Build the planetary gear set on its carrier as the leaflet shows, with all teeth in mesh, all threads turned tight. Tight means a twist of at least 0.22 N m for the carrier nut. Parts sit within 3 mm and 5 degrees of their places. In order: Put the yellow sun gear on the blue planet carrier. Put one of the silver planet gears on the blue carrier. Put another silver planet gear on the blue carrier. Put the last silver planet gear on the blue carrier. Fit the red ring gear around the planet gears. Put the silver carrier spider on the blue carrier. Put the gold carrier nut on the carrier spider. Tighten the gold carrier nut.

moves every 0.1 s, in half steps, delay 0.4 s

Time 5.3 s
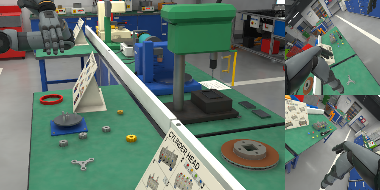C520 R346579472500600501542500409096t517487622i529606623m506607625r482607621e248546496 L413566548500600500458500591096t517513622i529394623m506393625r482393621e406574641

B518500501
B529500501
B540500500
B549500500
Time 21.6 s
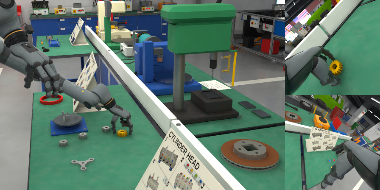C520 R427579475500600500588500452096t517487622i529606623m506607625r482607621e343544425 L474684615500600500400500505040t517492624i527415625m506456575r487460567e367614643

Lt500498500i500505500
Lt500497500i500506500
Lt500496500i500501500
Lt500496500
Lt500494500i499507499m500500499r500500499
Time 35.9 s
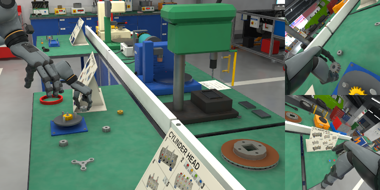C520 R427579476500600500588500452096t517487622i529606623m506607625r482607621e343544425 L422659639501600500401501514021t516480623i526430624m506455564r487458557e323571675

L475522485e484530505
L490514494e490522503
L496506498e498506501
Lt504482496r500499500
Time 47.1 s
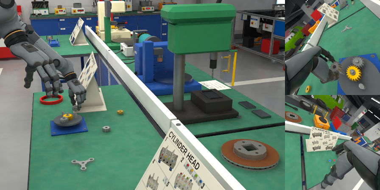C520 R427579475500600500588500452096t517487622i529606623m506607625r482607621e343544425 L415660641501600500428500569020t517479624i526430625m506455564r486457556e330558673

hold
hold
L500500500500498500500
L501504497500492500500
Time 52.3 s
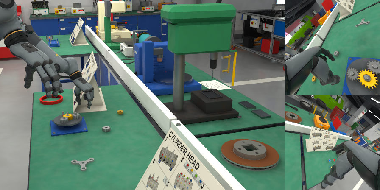C520 R427579475500600500588500452096t517487622i529606623m506607625r482607621e343544425 L424659645500600500413500550034t517489624i527419625m506457575r487460566e332562674

L552534446502462499500
L542534445501466497500
L528534449501472497500
L515530463502482499500
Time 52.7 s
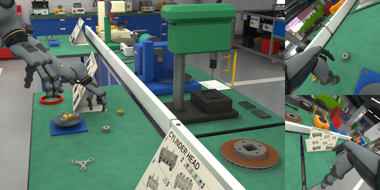C520 R427579475500600500588500452096t517487622i529606623m506607625r482607621e343544425 L443665641499600499402499520034t517489624i527419625m506457575r487460566e341580672

L507524480502490499500
L502512492
hold
hold
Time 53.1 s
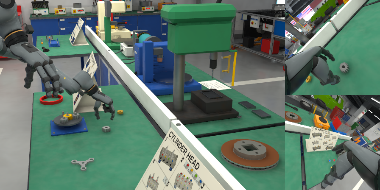C520 R427579475500600500588500452096t517487622i529606623m506607625r482607621e343544425 L452672630500600499400500495035t517489624i527419625m506457575r487460566e349597665

hold
L501516497
L502534496e507512491
L501538497
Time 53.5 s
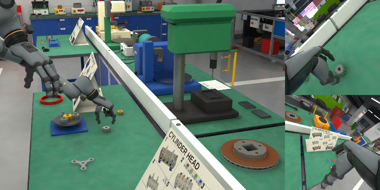C520 R427579475500600500588500452096t517487622i529606623m506607625r482607621e343544425 L453675627500600500400500490035t517489624i527419625m506457575r487460566e350602663

L500532500
L497520499
L500506500
hold
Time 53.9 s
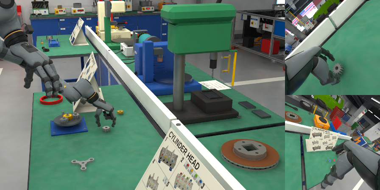C520 R427579475500600500588500452096t517487622i529606623m506607625r482607621e343544425 L454680626500600500400500490035t517489624i527419625m506457575r487460566e351603662

Lt500497500i500503500
Lt500494500i499505500
hold
Lt500496500i499505500
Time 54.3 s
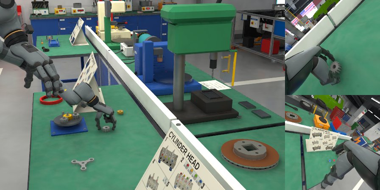C520 R427579475500600500588500452096t517487622i529606623m506607625r482607621e343544425 L453683626500600500400500490035t517489624i527419625m506457575r487460566e351605660

Lt500497500i499505500
Lt500497500i500505500
Lt500496500i500505500
Lt500499500i500502500
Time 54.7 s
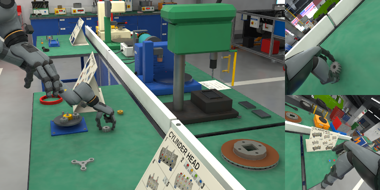C520 R427579475500600500588500452096t517487622i529606623m506607625r482607621e343544425 L454683626500600500400500490027t517484624i526424625m506457575r487460566e351605660

Lt500493499i499508498m500500499r500500499
Lt501486497i499514496m500500497r500500497
Lt502481496i499518495
Lm500500497r500500497
Lt503481496i498518495m500500497r500500497
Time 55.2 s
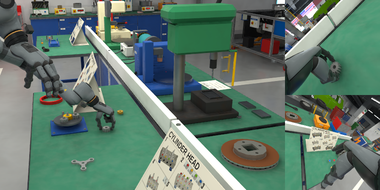C520 R427579475500600500588500452096t517487622i529606623m506607625r482607621e343544425 L454683626500600500400500490024t517482624i526427625m506457575r487460566e351605660

Lm500500497
Lm500500497r500500497
L498496501t504482496m500500497r500500497
L498484504
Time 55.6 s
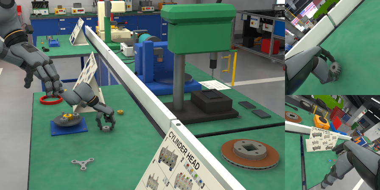C520 R427579475500600500588500452096t517487622i529606623m506607625r482607621e343544425 L453683626500600500400500490021t515480623i526429624m506457571r487460563e351605660

L495466508500496500500m500500497r500499498
L482450525500486500500
L463442543500478500500
L444444559500472500500t504482496m500499498r500499499
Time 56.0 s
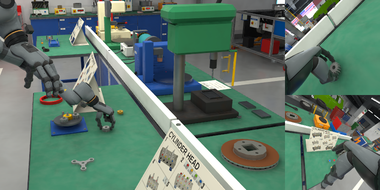C520 R427579475500600500588500452096t517487622i529606623m506607625r482607621e343544425 L453683627500600500400500490021t515480623i526429624m506456568r487460559e351605660

L430452562498470501500
L418460558499470503500
L411466550501470502500e440424529
L403472541501468502500
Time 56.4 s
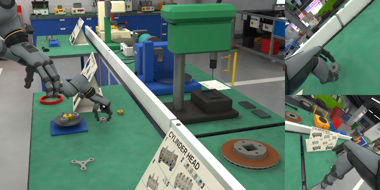C520 R428579475500600500588500452096t517487622i529606623m506607625r482607621e343544425 L448672633501600500402501478021t515480623i526429625m506456565r487459558e346600665

L397478531498468501500
L394482517498468501500
L393488503499470503500
L399496490501472502500
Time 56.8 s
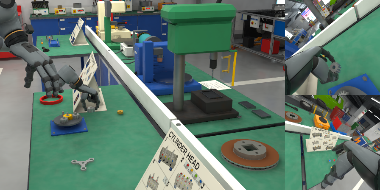C520 R427579476500600500588500452096t517487622i529606623m506607625r482607621e343544425 L430663646501600500410501456021t515480623i526429625m506455564r487458557e332586673

L412502485501474502500t505482496r500499499
L438510486499482503500
L464514491499492503500
L484512496
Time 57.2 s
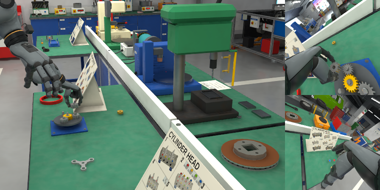C520 R427579475500600500588500452096t517487622i529606623m506607625r482607621e343544425 L407660649501600500423500437021t515480623i526429625m506455564r487458557e322565674

hold
hold
hold
L499498498500498500500
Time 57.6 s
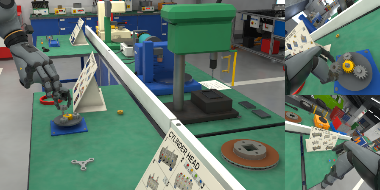C520 R427579475500600500588500452096t517487622i529606623m506607625r482607621e343544425 L396661646500600500430500429021t517480623i526429625m506455564r486457556e322558673

L497504499500490500500
L496508498500484500500
L497510499500488500500
L499510498500494500500
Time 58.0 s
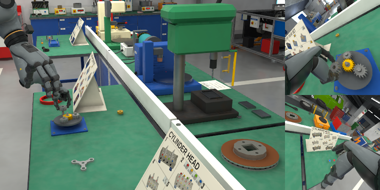C520 R427579475500600500588500452096t517487622i529606623m506607625r482607621e343544425 L395662646500600500430500429021t517480623i526429625m506455564r486457556e321559674

L500510500
L500512500500498500500
L500512500
L500510500
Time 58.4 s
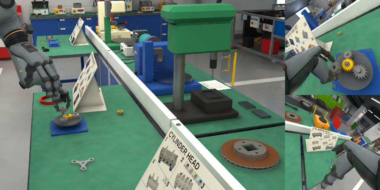C520 R427579475500600500588500452096t517487622i529606623m506607625r482607621e343544425 L394664646500600500436500423021t517480623i526429625m506455564r486457556e320565674

L499510498
L499510498
L500510500
L500510500
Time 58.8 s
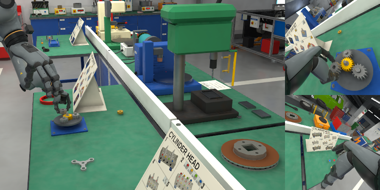C520 R427579475500600500588500452096t517487622i529606623m506607625r482607621e343544425 L394667646500600500437500422021t517480623i526429625m506455564r486457556e319570675

L500510500e504510500
L500510500
L500510500
L499510498
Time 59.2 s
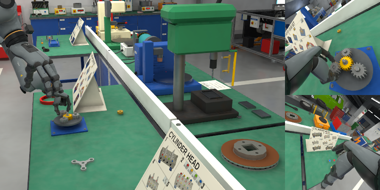C520 R427579475500600500588500452096t517487622i529606623m506607625r482607621e343544425 L394669646500600500437500422021t517480623i526429625m506455564r486457556e318573675

hold
L500502500
hold
hold
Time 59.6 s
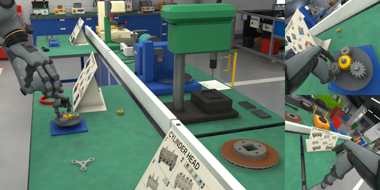C520 R427579475500600500588500452096t517487622i529606623m506607625r482607621e343544425 L394672646500600500437500422021t517480623i526429625m506455564r486457556e318576675

L500500500
hold
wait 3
L500500500
hold
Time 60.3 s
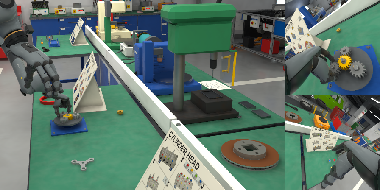C520 R427579475500600500588500452096t517487622i529606623m506607625r482607621e343544425 L394672646500600500437500422021t517480623i526429625m506455564r486457556e318576675

hold
Lt503483497i498517496
Lt501492499i499508499
Lt500501500i500501500
Li500499500
Lt500501500i500498500
Lt500502500i500498500
Lt500503500i500497500
Lt501505500i501495500m500501505r500502504
Lt501504500m500500506r500501505
Lm500499507r500501505
Lm500500506r500501506
L500488500i500499500m500501505r500501505
L500470500r500501504
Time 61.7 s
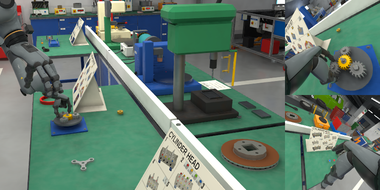C520 R427579475500600500588500452096t517487622i529606623m506607625r482607621e343544425 L394672646500600500437500422027t516484623i526425625m506455564r486457556e318576675

L500452500m500500502
L499440498r500500501
L499452498r500500501
hold
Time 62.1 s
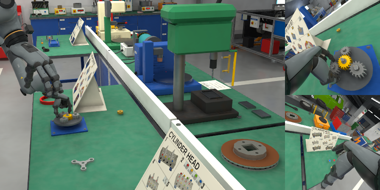C520 R427579475500600500588500452096t517487622i529606623m506607625r482607621e343544425 L394672646500600500437500422032t517487623i526422625m506456572r487459563e318575675

hold
hold
hold
hold
